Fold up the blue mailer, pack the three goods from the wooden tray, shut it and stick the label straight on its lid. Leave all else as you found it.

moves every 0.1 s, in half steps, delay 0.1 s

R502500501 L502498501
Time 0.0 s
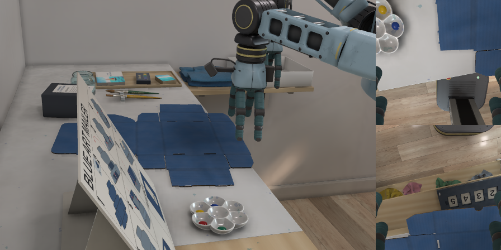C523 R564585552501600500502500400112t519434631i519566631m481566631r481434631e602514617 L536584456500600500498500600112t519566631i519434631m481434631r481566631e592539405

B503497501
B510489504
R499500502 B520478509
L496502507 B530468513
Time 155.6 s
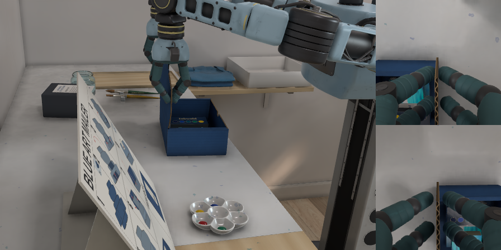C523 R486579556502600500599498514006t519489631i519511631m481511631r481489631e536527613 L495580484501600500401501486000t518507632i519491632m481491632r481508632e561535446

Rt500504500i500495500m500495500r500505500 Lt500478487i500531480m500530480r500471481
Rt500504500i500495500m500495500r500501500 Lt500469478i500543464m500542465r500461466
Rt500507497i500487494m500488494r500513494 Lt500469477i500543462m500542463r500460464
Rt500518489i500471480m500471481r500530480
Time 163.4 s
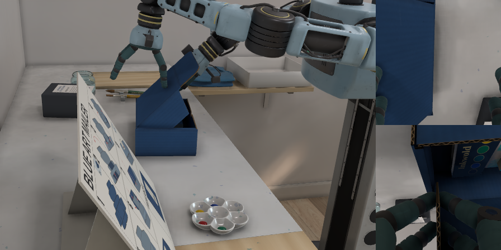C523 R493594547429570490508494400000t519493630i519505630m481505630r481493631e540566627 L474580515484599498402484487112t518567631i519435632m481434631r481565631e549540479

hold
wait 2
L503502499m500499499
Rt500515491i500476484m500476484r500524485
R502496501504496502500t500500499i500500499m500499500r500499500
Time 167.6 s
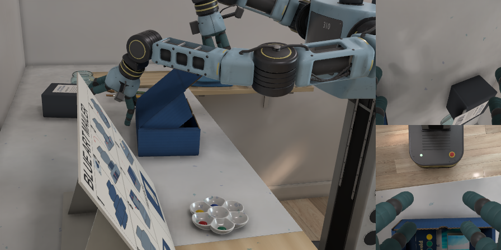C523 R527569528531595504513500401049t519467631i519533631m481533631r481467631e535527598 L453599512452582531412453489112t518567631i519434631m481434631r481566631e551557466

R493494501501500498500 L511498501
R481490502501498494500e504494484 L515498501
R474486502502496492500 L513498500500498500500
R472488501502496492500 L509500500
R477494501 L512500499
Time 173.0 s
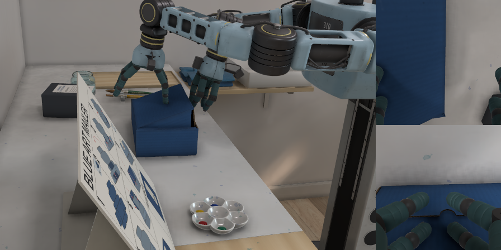C523 R515598528471596495515500401010t519486628i519512628m481514628r481488628e533559606 L476590518482598510402484486112t518567631i519435631m481434631r481566631e550547471

R473434574512470506500 L517532506480496494500i500502501
R458444577521446511500 L517538506484498496500i500500501
R444456579527426514500 L515538506490498497500i500498500
R435464577531414518500m500501500r500499500 L512530502i500496499
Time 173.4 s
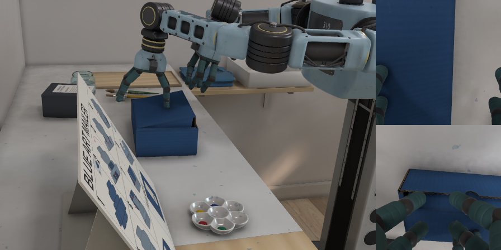C523 R511588539469595496530506405023t519480631i519519631m481519631r481480631e534555615 L478595518486599500402486486111t518567631i519439633m481434631r481566631e549547475

R429472576533410519500 L509520500i500495498
R418478568535416523500 L503504499i500494498
R403488560537426528500 L501488498500500500500i500494497
R388500548537438533500 L500472496502500496500i500494497
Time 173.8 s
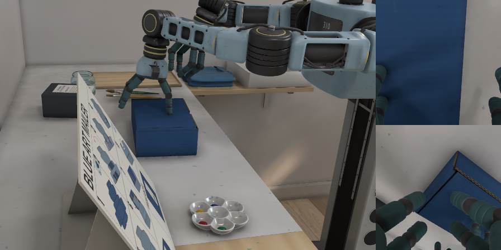C523 R499583552461592495571526434024t519479631i519520631m481520631r481479631e537551627 L479599518487599498402486485112t518567631i519437633m481434631r481566631e549549475

R373510536536448539500 L503454490503500495500i500498499
R369516527535456541500 L511450470502500492500
R371518523533460542500 L525454443500500491500i500501501
R374518521533462542500 L533462423501500489500
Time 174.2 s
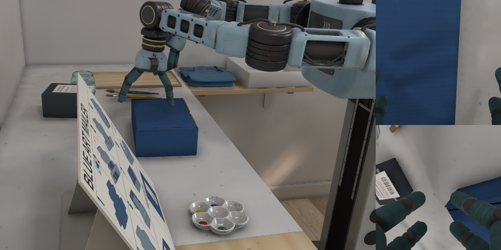C523 R477584560445584498580551468025t519479631i519520631m481520631r481479631e539550630 L479593517489599499402489485112t518567631i519433631m481434631r481566631e549546475

R377518520531464541500 L540470415501500489500i500501500
R393528515525470535500 L535476424503500490500i500501500
R417544509518478525500 L529484440502500492500
R446550504510486516500 L519490463
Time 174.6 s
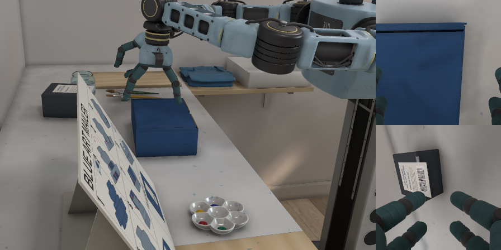C523 R453588564428569498569572497025t519479631i519520631m481520631r481479631e538553627 L485587502495600500401495485112t518567631i519434631m481434631r481566631e552545461

R470542501
R489528499
hold
hold
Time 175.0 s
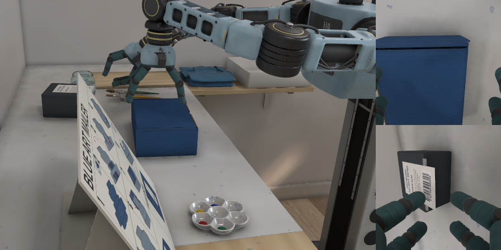C523 R448594564425566497566575503025t519479631i519520631m481520631r481479631e537555626 L487586499497600500401497485112t518567631i519434631m481434631r481566631e553545459

hold
R503500499
hold
R500502500e497496494 Lt500492500i500507500m500507500r500493500
R491508500e495498488 Lt500488500i500512500m500512500r500489500
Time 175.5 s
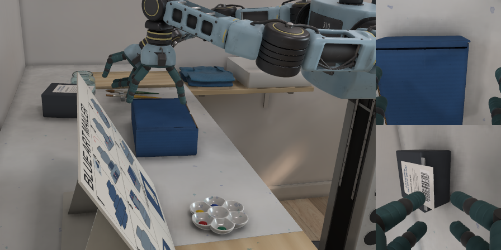C523 R448595564425566497566575503025t519479631i519520631m481520631r481479631e537555626 L487586499497600500401497485112t518566631i519434631m481434631r481565631e553545459

R480516499 Lt500489500i500512500m500512500r500489500
R469526500500498500500 L503498499t500490500i500511500m500511500r500490500
R460534499 Lt500489500i500511500m500511500r500490500
R455534499 Lt500489500i500511500m500511500r500490500
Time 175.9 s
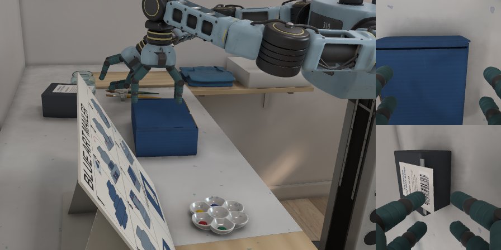C523 R444597564425566496566575503025t519479631i519520631m481520631r481479631e537556624 L487586499497600500401497485090t518553632i519447631m481447631r481554632e553545459

R456530498 Lt500490500i500511500m500511500r500490500
R461518498 Lt500489500i500511500m500511500r500490500
R468510497 Lt500489500i500511500m500511500r500490500
R476502499 Lt500489500i500511500m500511500r500489500
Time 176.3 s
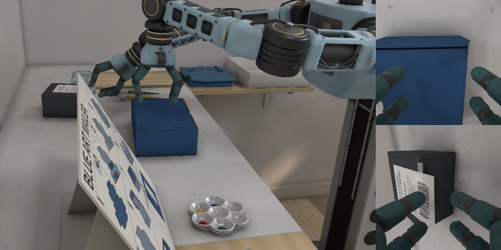C523 R436603564425566496566575503025t519479631i519520631m481520631r481479631e535558617 L487586499497600500401497485064t518539632i519460632m481460631r481542632e553545459

R485500499 Lt500488499i500512499m500512499r500489499
Lt500487499i500512499m500512499r500488499
R498498499 Lt500487500i500512500m500512500r500488500
Lt500495500i500512500m500512500r500488500
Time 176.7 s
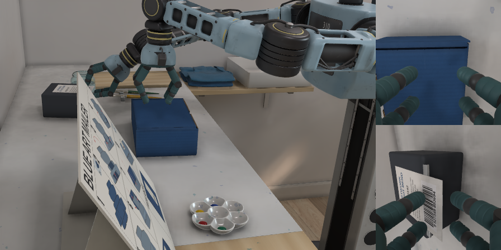C523 R433604564425566496566575503025t519479631i519520631m481520631r481479631e534558614 L487586499497600500401497485032t518522631i519475631m481475631r481528631e553545459

Lt500495500i500505500m500505500r500489500
Li500505500m500505500r500494500
Rt500501500i500499500m500498500r500502500 Lt500498499i500503499m500502499r500498499
Rt500505500i500496500m500495500r500505500 Lt500492497i500514495m500514495r500488495
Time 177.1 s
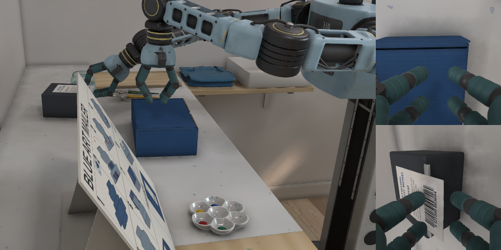C523 R433604563425566496566575503025t519479631i519520631m481520631r481479631e534558613 L487586499497600500401497485018t518516631i519482631m481482631r481517631e553545459

R502496501m500495500r500505500 Lt500496499i500505498m500505498r500494498
R502492501t500505500i500496500m500495500r500505500 Lt500492498i500511496m500512496r500487496
R502488501t500505500i500496500m500495500r500505500 Lt500504502i500494503m500495503r500505503
R502486501t500505500i500496500m500495500r500505500 Lr500506503
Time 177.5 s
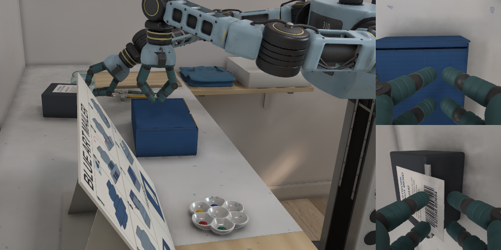C523 R432603564425566496566575503016t519484631i519517631m481516631r481484631e534558613 L487586499497600500401497485003t518510629i519491628m481491628r481509628e553545459

R500484500t500505500i500496500m500495500r500505500
R498484499t500505500i500496500m500495500r500505500
R496486498t500505500i500496500m500495500r500505500 Li500499500
R498490499t500505500i500496500m500495500r500505500 Lm500499500
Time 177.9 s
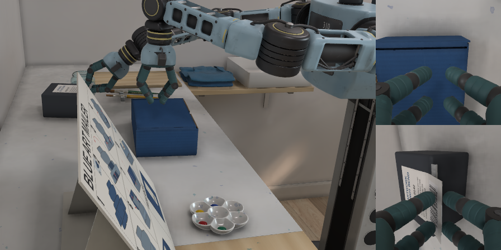C523 R432601564425566496566575503004t519491631i519511631m481509631r481490631e534557613 L487586499497600500401497485014t518515631i519485631m481486631r481514631e553545459

Rt500504500i500496500m500495500r500505500
R502496501t500500499i500496500m500499500r500501500
Rt500502499i500499500m500497499r500503499
Rt500506498i500493497m500490496r500509496
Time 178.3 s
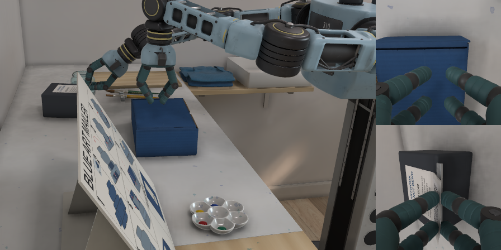C523 R431600563425566496566575503000t519493631i519508631m481508632r481493632e534557613 L487586499497600500401497485014t518515631i519485631m481485631r481514631e553545459

Rt500510496i500488494m500485493r500515493
Rt500511494i500485492m500482490r500517490
Rr500516491
R502496501t500510495 L505498498
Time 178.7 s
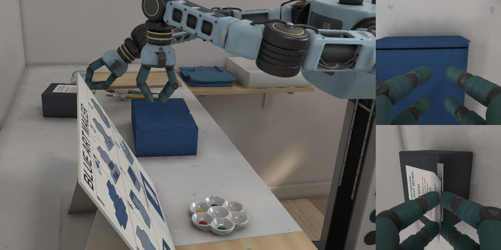C523 R431600563425566496566575503000t519495631i519507630m481506631r481495631e534557613 L487586499497600500401497485014t518515631i519485631m481485631r481514631e553545459

R502488501 L514498494
R500478500m500483491 L524498488498498499500
R498466499 L528498485498496499500
R496454500 L525498486
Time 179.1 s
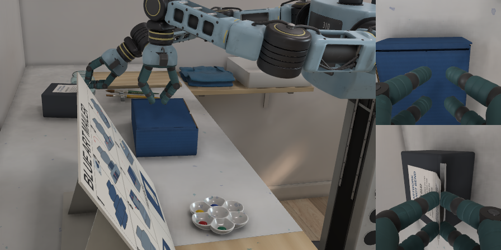C523 R431599563425566496566575503000t519495630i519507630m481506631r481495631e533556613 L488586498497600500401497485014t518515631i519485631m481485631r481514631e553545457

R493440501 L516498490
R493428501
R504418500
R524412497
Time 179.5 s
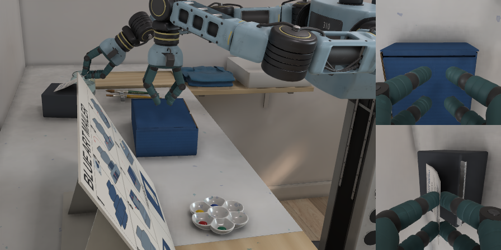C523 R429590563425566496566575503000t519495630i519507630m481506631r481495631e533552612 L491586496497600499401497484014t518515631i519485631m481485631r481514631e555545454

R559422486500498500500
R591442473500496500500
R615466456500494500500e512484547
R628484444500494500500e510490537
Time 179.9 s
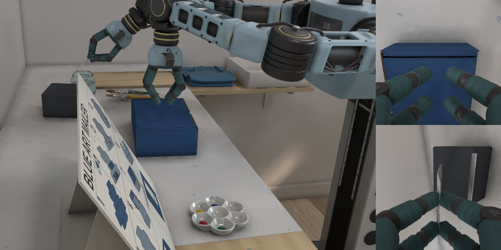C523 R439576560424565495565576504000t519495630i519507630m481506631r481495631e535547620 L491586496498600499401497484014t518515631i519485631m481485631r481514631e555545454

R633494438501494498500e507492522
R634500436501492498500e503496511
R631500439501492498500e501498503
R625500441501492498500e498496495
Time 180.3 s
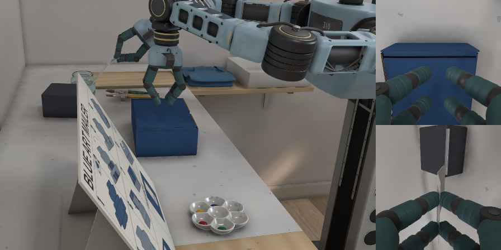C523 R461574550424565492565576507000t519495630i519507630m481506631r481495631e536546624 L491586496498600499401498484014t518515631i519485631m481485631r481514631e555545454

R624500443499494497500
R622500442499494497500
R619500444501494498500
R608500448501494498500
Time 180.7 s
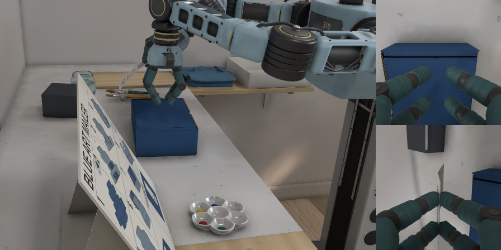C523 R480574541425565489565576509000t519495630i519507630m481506631r481495631e535545622 L491586496498600499401497484014t518515631i519485631m481485631r481514631e555545454

R586500459
R562500471
R535500484500498500500
hold
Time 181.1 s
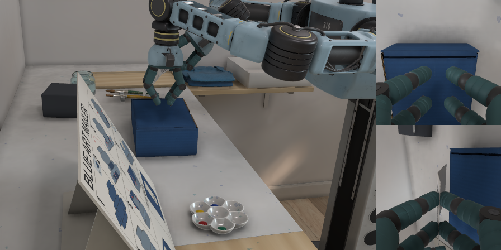C523 R495574534425565488565576511000t519495630i519507630m481506631r481495631e534545617 L491586496498600499401497484014t518515631i519485631m481485631r481514631e555545454

hold
hold
B501499500
B507496500
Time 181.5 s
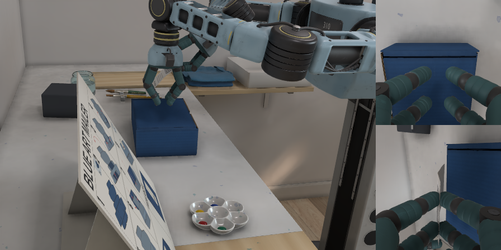C523 R497574533425565487564576511000t519495630i519507630m481506631r481495631e533545616 L491586496498600499401497484014t518515631i519485631m481485631r481514631e555545455

B514492500
B516491500
B510494500
hold
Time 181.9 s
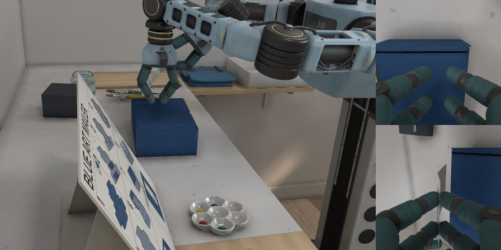C523 R492574535426566487565576511000t519495630i519507630m481506631r481495631e529545618 L486586498498600499401497483014t518515631i519485631m481485631r481514631e550545457

hold
hold
hold
hold
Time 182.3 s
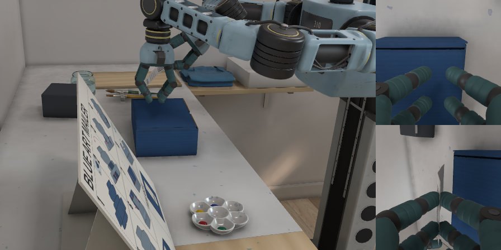C523 R492574535425565487564576511000t519495630i519507630m481506631r481495631e528545618 L486585499497600499401497484014t518515631i519485631m481485631r481514631e549545457

hold
hold
Rt500509496
hold
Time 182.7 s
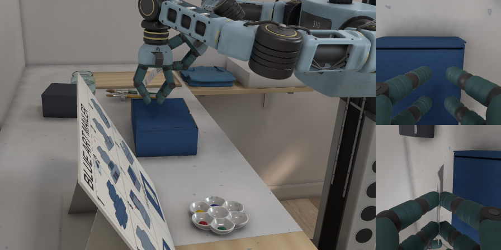C523 R491574535426566487565576511000t519495630i519507630m481506631r481495631e528545618 L485586499498600499401498484014t518515631i519485631m481485631r481514631e549545457

hold
hold
hold
R506506485
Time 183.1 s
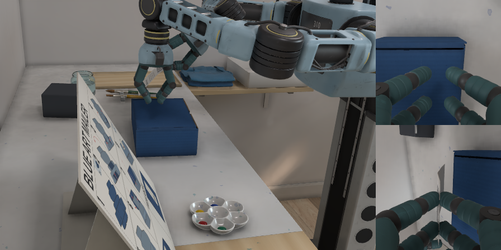C523 R491574535425565487564576511000t519495631i519507630m481506631r481495631e528545618 L485586499498600499401497484014t518515631i519485631m481485631r481514631e549545457

R508512466
R512524441
R515530427
R516528434
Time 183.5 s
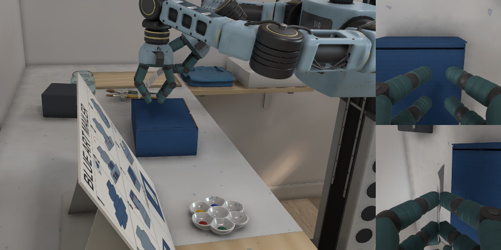C523 R492576531425565487564576511000t519495631i519507630m481506631r481495631e527546613 L485586499498600499401497484014t518515631i519485631m481485631r481514631e549545457

R514520451
R509510473
hold
hold
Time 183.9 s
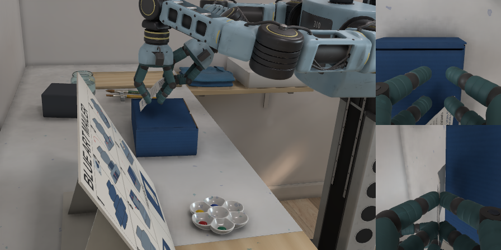C523 R494580521425566488565576511000t519495631i519507630m481506631r481495631e526548604 L485586499498600499401497484014t518515631i519485631m481485631r481514631e549545457

hold
hold
R502504501
R502508501
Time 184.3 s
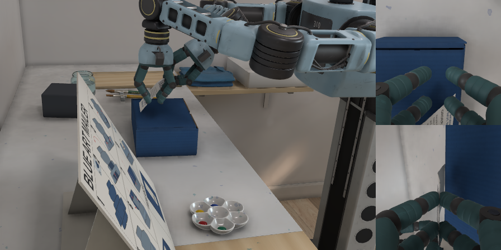C523 R494580521425565487564576511000t519495631i519507630m481506631r481495631e526548603 L485586499498600499401497484014t518515631i519485631m481485631r481514631e549545457

R502514501
R502518501
R502518501
R504514502
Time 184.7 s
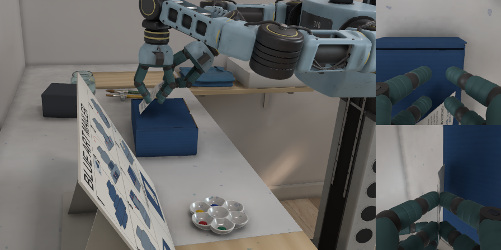C523 R493583520425565487564576511000t519495631i519507630m481506631r481495631e526549603 L485586499498600499401497484014t518515631i519485631m481485631r481514631e549545457

R505510503
R510510503 L503500504
R514512503 L500502513
R521518504 L495508527
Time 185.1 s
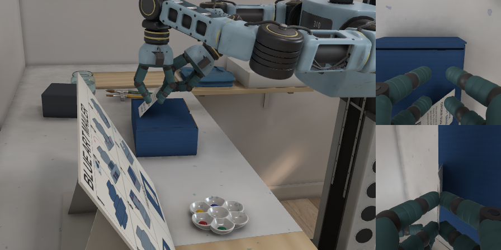C523 R494585521425565487564576511000t519495631i519507630m481506631r481495631e526550603 L485586499498600499401497484014t518515631i519485631m481485631r481514631e549545457

R522522505 L490514545
R521528507 L487520561
R520532506 L485522569
R518534505 L484526570
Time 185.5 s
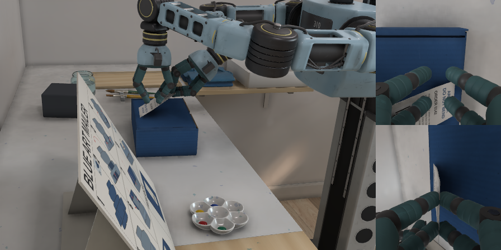C523 R498589521425565487564576511000t519495631i519507630m481506631r481495631e526552604 L483589507498600499401498484014t518515631i519485631m481485631r481514631e546546465

R514532503 L487532565
R512532502 L489538555502498501500
R511528501 L495546536
R506524501 L500550518
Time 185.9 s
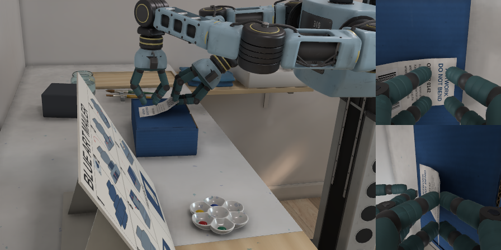C523 R499595522425565487564576511000t519495631i519507630m481506631r481495631e526555603 L481594516498600499401498483014t518515631i519485631m481485631r481514631e544547472

R504520500 L503544504
R503516499 L503534499
L503522499
Rm500482490 L503518499
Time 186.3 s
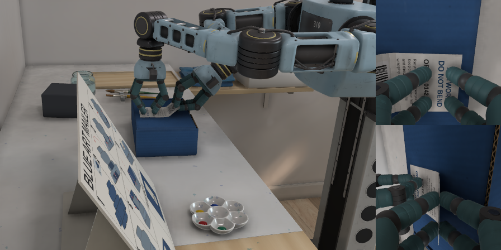C523 R500598522425565487564576511000t519495631i519507630m481506631r481495631e527556603 L480601518498600500402498483013t518515631i519486631m481485631r481514631e544551474

hold
Li500499501r500501500
hold
Li500498501m500499501
Lm500498501
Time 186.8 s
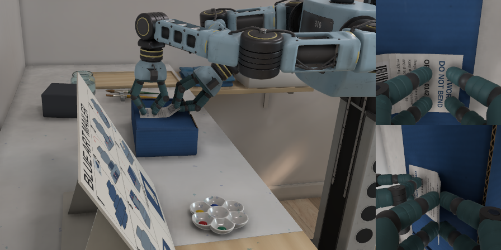C523 R500599522425565487564576511000t519495631i519507630m481506631r481494631e527557603 L480601518497600499402497483013t518515631i519486630m481486631r481515631e544551474

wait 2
L500516500500500500500i500497502
R498500499
Lt500499501r500501501
Lm500497502
hold
Li500497502
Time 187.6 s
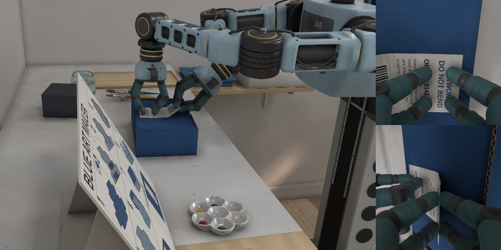C523 R500599522425565487564576511000t519495631i519507630m481506631r481494631e527557603 L480601518497600499402497483013t518515631i519486631m481485631r481515631e544551474

L503518499i500496502
hold
R498500499499500497500t500504499i500493497m500491496r500508497
R498500499500500496500t501500500i500501500m500501500r500501500 Lr500501500
R496500500502500492500t500498500i500502500m500502500r500498500 Lm500496501
R494500499503500486500t500496500i500504500m500504500r500496500 Li500495502
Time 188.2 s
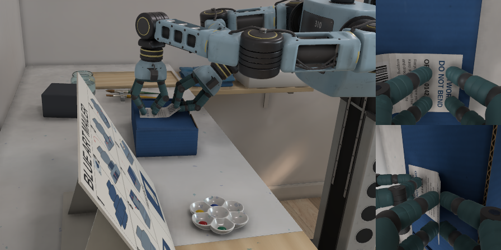C523 R500599522426566487565575511000t519494631i519508631m481507631r481494631e527557603 L480601518497600499402497483013t518515632i519486631m481486631r481515631e544551474

R492500498504500479500t499493500i500506500m500507500r500493500 Lt500500499
R492502498503500472500m500508500
R494502499505500469500i500502500m500507500 Lr500499500
R496504500505500469500m500505500 Li500494502m500495502r500499500
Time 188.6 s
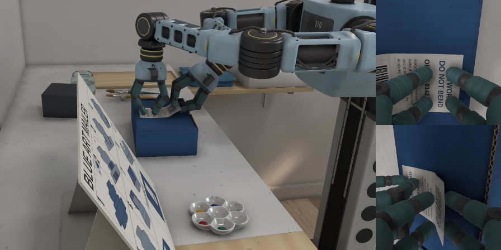C523 R500599522437577489576564513010t518487631i519514631m481513631r481487631e527556604 L481601518497600499402497483013t518515631i519486631m481486631r481516631e544551474

R500504500507500470500
R504504500506500471500
R509502500505500473500m500501501 Li500494502m500495502
R514502503504500475500m500501501e499494493
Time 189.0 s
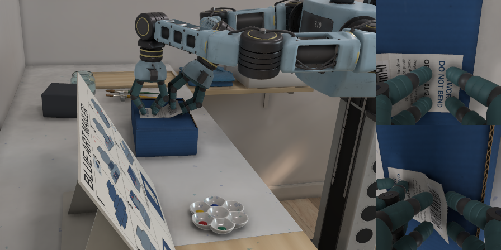C523 R500600522450586492585551515010t518487631i519513631m481515631r481487631e527556603 L480601518497600500402497483013t518515631i519486631m481486631r481515631e544551474

R519498503503500477500m500501501 Li500493503m500495502
R521496504503500481500m500499500
R519496503502500488500m500498500 Lt500500501m500494502
R516494504
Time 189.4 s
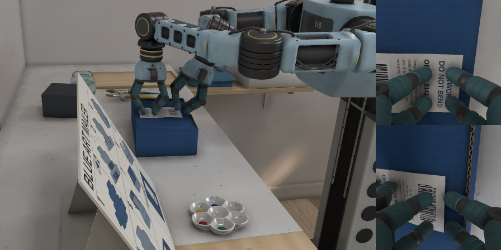C523 R503600522461592493591539515010t518487631i519513631m481515631r481487631e526555602 L480601518497600500402497483013t518515631i519486630m481486631r481515631e544551474

R512494504 Lr500499500
hold
Li500492503
Lt500501500
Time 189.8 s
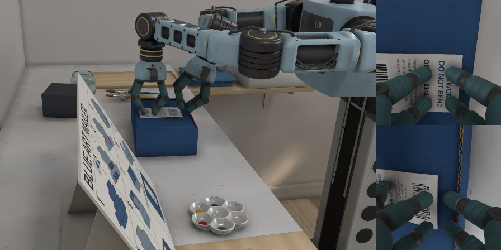C523 R505599523463593494591538515010t518487631i519513631m481513631r481487631e526555602 L480601518497600499402497483013t518515631i519486631m481485631r481515631e544551474

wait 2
L500500500
Lm500493502
Lm500494502
Lm500495502
R504498500 Lm500497502r500501500
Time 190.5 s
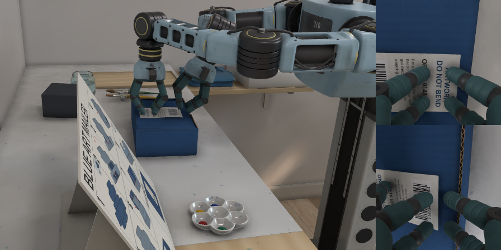C523 R505599523463593494591538516010t518487631i519513631m481513631r481487631e526555602 L480601518498600499402497483016t518515631i519484632m481483632r481515631e544550474

hold
L502498501m500498501
Li500495501
Li500496501m500498500
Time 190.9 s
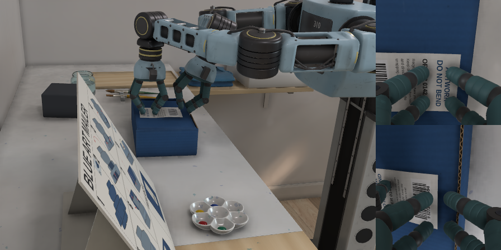C523 R505599523463593494591538516010t518487631i519513631m481513631r481487631e526555602 L480601518497600499402497483017t518515631i519482632m481483633r481515631e544550474

L504500500i500498501m500499500
L503498499i500499500m500501499
Li500500499m500503499
Li500501499
